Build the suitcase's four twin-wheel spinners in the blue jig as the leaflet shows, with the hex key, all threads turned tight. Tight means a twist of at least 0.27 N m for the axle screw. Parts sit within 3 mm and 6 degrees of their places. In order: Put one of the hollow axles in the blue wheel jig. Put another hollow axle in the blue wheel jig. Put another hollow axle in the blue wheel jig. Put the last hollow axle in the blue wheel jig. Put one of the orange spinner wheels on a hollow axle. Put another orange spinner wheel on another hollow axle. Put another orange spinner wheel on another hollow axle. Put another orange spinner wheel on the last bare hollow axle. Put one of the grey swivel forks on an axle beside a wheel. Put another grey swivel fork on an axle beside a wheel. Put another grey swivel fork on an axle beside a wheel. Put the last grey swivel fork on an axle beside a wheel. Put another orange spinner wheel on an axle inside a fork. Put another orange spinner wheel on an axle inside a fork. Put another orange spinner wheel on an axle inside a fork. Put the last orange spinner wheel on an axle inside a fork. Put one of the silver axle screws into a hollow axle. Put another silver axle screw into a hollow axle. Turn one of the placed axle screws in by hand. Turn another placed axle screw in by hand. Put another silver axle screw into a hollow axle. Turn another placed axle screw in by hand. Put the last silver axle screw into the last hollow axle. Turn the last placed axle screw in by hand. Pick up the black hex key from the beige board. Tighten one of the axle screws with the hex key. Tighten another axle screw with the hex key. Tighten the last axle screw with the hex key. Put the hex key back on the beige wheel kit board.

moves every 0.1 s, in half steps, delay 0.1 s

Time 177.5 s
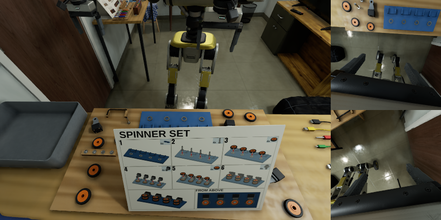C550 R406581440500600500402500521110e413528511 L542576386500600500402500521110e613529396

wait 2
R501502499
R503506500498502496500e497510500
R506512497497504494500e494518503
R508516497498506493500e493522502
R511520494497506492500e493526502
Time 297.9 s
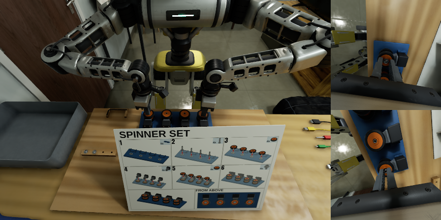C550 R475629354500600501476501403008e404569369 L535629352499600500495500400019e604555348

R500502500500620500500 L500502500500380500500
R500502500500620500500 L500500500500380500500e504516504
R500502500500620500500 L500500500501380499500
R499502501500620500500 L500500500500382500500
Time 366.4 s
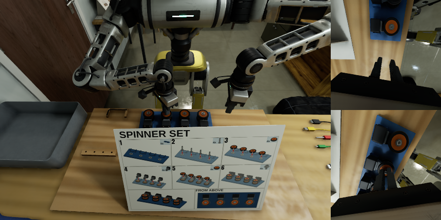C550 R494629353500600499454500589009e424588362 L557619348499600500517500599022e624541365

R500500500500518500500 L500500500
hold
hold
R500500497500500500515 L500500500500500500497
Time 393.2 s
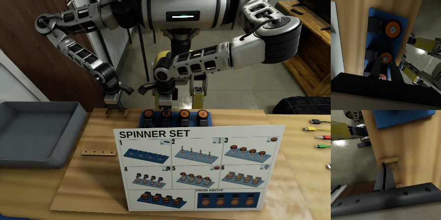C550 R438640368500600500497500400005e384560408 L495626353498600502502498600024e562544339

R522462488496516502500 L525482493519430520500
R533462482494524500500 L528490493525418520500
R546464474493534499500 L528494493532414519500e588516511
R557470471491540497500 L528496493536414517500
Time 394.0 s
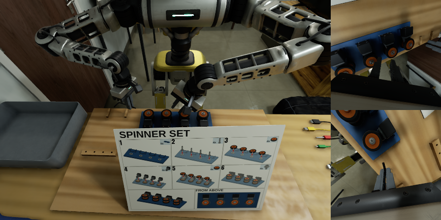C550 R456626358499600490453491412005e390566390 L506621351461590520419456538024e597551344

R576480462486556492500 L529492492557426506500e562522536
R576480462486554492500 L531492490561428505500e560522539
R575480463487554491500 L532492492565432503500e550524538
R576480465487554488500 L532494492568436503500e548524539
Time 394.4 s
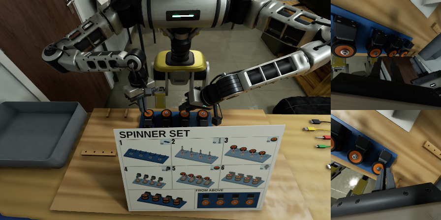C550 R472622350498598481422486439005e403572372 L513619349443578528418451470024e611556352

R578478469487554488500e581518439 L531492490571440500500e540520537
R578478472485554486500e581498439 L532492492575442499500e531520534
R580478476485552486500e580476440 L532490492578448496500
R580480479485552484500e581470447 L532490492580452495500
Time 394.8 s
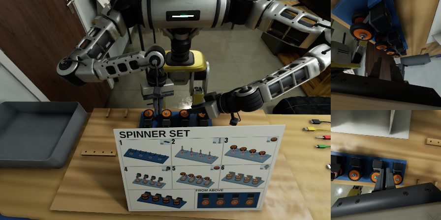C550 R489617343497596472404490475005e419575358 L520617347428560535445482419024e619560360

R581478480487552482500e585462453 L532488492582456494500
R581478480485552481500e583460460 L534490493585460494500
R576480483487548482500e581460469 L535490492586466492500
R569482485487542482500e571456476 L534490490586470492500
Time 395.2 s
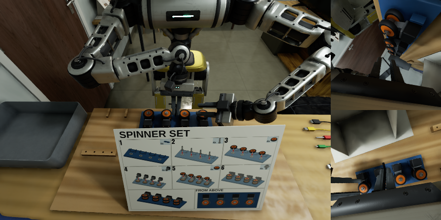C550 R506613339496593464401501514005e438568348 L527615345418540540475538411024e623563365

R556486487490534485500e559460484 L529490492579478491500
R545488490492526488500e546478491 L525492493569484493500
R530492495495518490500 L518494495548490495500
R517494497497512494500 L510498498530494497500
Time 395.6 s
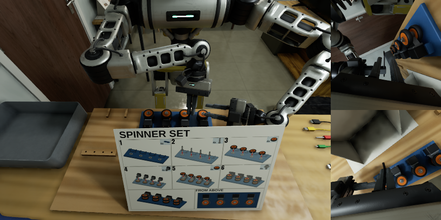C550 R519610336495590458409513539005e451561344 L533613343412520543492583445024e624565366

R507498498 L504498498513498498500
hold
hold
hold
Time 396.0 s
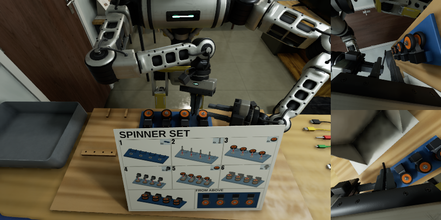C550 R521609335495590457411516543005e453561344 L535612343411516543495590456024e624565366

L494500503
L490500505
L482500511
L475502512503500500500
L472502515
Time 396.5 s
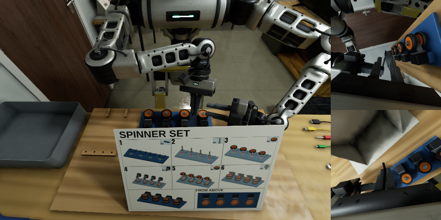C550 R521609335495590457411516543005e453561344 L533612344411516543495590456024e624566365

L471502514
L471504514
L474504514
L481504509
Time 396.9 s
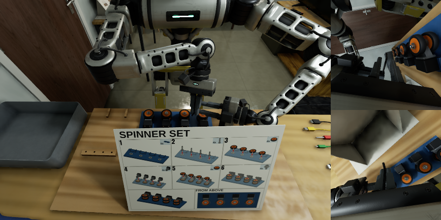C550 R521609335495590457411516543005e453561344 L527613347411516543495590457024e622567364

L489502506
hold
hold
hold
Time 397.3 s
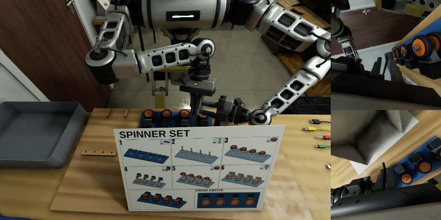C550 R521609335495590457411516543005e453561344 L524613349411516543495590457024e621568363

L500500500500500500476
hold
hold
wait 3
R500500500500500500519
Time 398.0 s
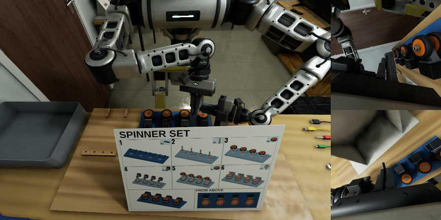C550 R521609335495590457411516543005e453561344 L524613349411516543495590457004e621568363

hold
hold
hold
R502492504e501488499
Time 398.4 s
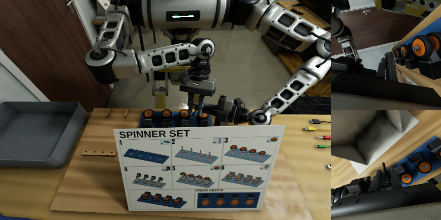C550 R521609335495590457411516543024e453561344 L524613349411516543495590457004e621568363

R502480510e506470497
R502472513e508460497
R502468515e506460497
R502474513e507468498
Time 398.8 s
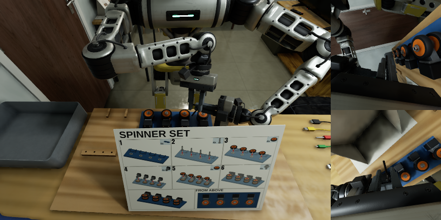C550 R521605337495590457411516543024e454556343 L524613349411516543495590457004e621568363

hold
hold
hold
hold
R492500500 L501502501491502497500
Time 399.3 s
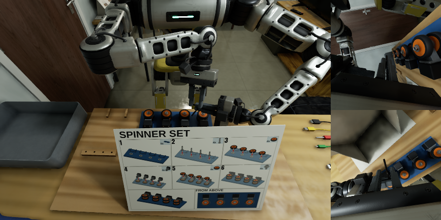C550 R522602339495590457411516543024e455552343 L524613349411516543495590457004e621568363

R480500501501500499500 L503504503479504494500
R462500503504500498500 L506508503460508487500e508464500
R445500504508500500500 L507510504444514481500
R425500504511500500500 L509512505431522474500
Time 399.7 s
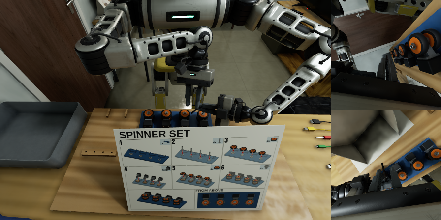C550 R517602339496591458411516543024e450552344 L524614349414527543498583444004e622565364

R411502505513500498500 L513514507422530472500
R401500504513500498500 L516512506422540469500
R398500507514500499500e390498545 L517512505425546466500
R398500507514500499500e390496557 L517512505431550463500
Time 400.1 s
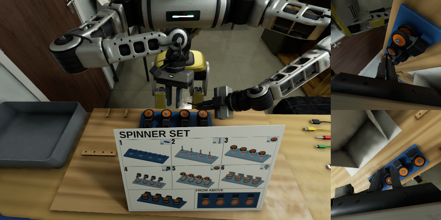C550 R499602340497594466411513544024e430553349 L527617350431564535494542410004e623552362

R398500504515502498500e398496566 L519510504435556461500
R397502505515502498500 L520508502442562457500
R397500505514500499500 L521508503450562454500e432446462
R400498505514500499500 L518502501460558458500
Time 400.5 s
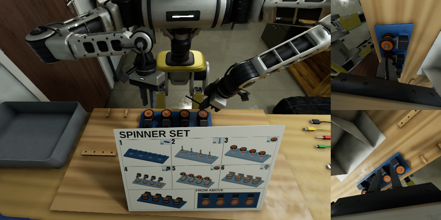C550 R477602341498597476412509546024e407553363 L531619351465592518461503408004e613536356

R398500507514500499500 L516502501469550463500
R397500505514500499500 L513502501480536471500
R397500505514500499500 L507500501489522482500
R401500504514500499500 L504500501495510490500
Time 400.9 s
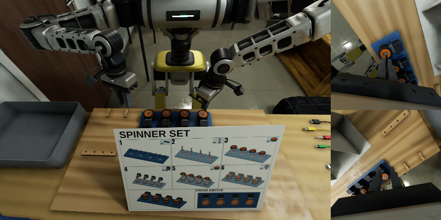C550 R458602342499599485412506546024e392552382 L534620352493600503432497427004e599528349

R405500505514500499500
R420500505511500500500
R436500504508500500500
R456500503507500501500
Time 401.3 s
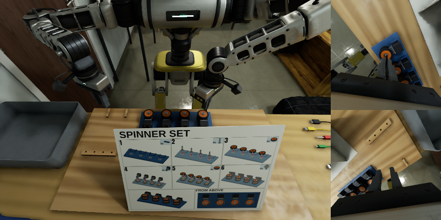C550 R436602343500600496412502547024e386552397 L535620352500600500427499431004e596527349

R473500502
R487500499503500500500
hold
R500500500
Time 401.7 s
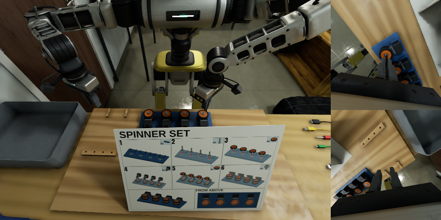C550 R429602344501600500412501547024e385552401 L535620352500600500427499431004e596527349

hold
hold
L497504500500494500500
L496506502500484500500
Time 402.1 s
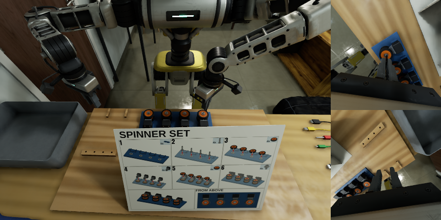C550 R429602344501600500412501547024e385552400 L535620352499600500428499431004e596527349

L492510503500472500500
L490514505501466501500
L490516505501468501500
L494514503501476499500e484504494
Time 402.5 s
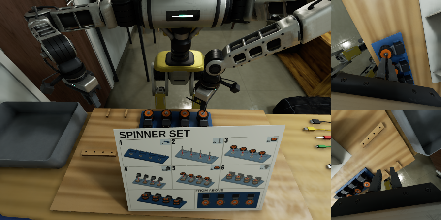C550 R429602344501600500412501547024e385552400 L533622353499600500443500418004e595529347

L496512502
L499512501500502500500
L500510503499520501500
L503508503500534500500
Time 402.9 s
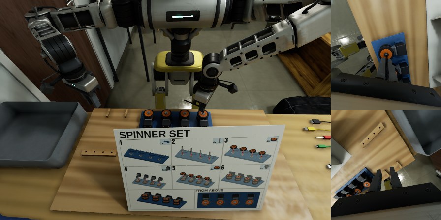C550 R429602344501600500412501547024e385552400 L532625353500600500447500415004e592530346

L503508503500534500500
L501502501500524500500
L501502501500514500500
hold
